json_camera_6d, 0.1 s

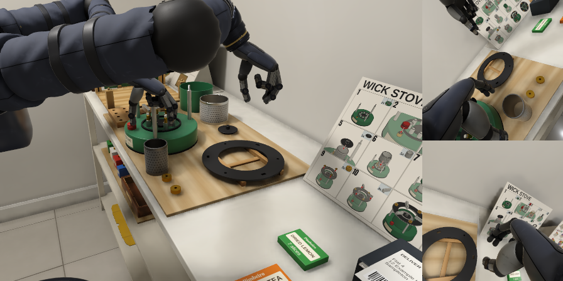R 110 -106 804, -2 90 44, 100 1 3, 29, tips 15 24 125, 24 69 125, 6 69 126, -10 40 66, -21 39 60. L -154 -53 872, -3 90 44, -99 2 -11, 80, tips 15 1 124, 24 -94 126, 7 -95 125, -10 -40 66, -21 -39 60. Base. Camera 479, 2 -90 -43
{"right": {"position": [0.110, -0.106, 0.804], "rotation": [-0.028, -0.436, 0.899, 0.999, 0.008, 0.035], "gripper": 0.029, "thumb": [0.015, 0.024, 0.125], "index": [0.024, 0.069, 0.125], "middle": [0.006, 0.069, 0.126], "ring": [-0.010, 0.040, 0.066], "little": [-0.021, 0.039, 0.060]}, "left": {"position": [-0.154, -0.053, 0.872], "rotation": [0.112, 0.440, -0.891, -0.993, 0.025, -0.112], "gripper": 0.080, "thumb": [0.015, 0.001, 0.124], "index": [0.024, -0.094, 0.126], "middle": [0.007, -0.095, 0.125], "ring": [-0.010, -0.040, 0.066], "little": [-0.021, -0.039, 0.060]}, "base": [0.000, 0.000, 0.000]}

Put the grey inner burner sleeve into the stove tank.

{"right": {"position": [0.111, -0.106, 0.804], "rotation": [-0.027, -0.436, 0.899, 0.999, 0.009, 0.034], "gripper": 0.029, "thumb": [0.015, 0.024, 0.125], "index": [0.024, 0.069, 0.125], "middle": [0.006, 0.068, 0.126], "ring": [-0.010, 0.040, 0.066], "little": [-0.021, 0.039, 0.060]}, "left": {"position": [-0.144, -0.019, 0.861], "rotation": [0.111, 0.433, -0.895, -0.994, 0.031, -0.109], "gripper": 0.081, "thumb": [0.015, 0.001, 0.124], "index": [0.023, -0.094, 0.126], "middle": [0.007, -0.095, 0.125], "ring": [-0.010, -0.040, 0.066], "little": [-0.021, -0.039, 0.060]}, "base": [0.000, 0.000, 0.000]}
